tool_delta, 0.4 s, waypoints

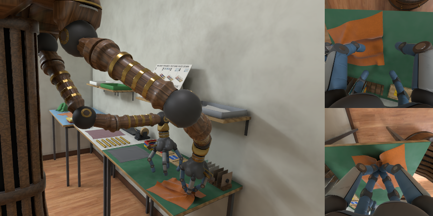R 166 581 1000, -11 98 18, -97 -14 21, 7, tips 0 -13 179, 13 3 179, 1 13 181, -8 -1 182. L 52 549 1151, 13 98 -16, -99 14 9, 117, tips 0 74 179, 65 0 179, 0 -63 179, -64 0 179. Base. Camera 627, 1 17 98, 100 -5 0

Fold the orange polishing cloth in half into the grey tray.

R500500500500500500493t500513493i483497489m500479487r521501487 L518496505500500497479t500487500i491500500m500508500r509500500 B500500500
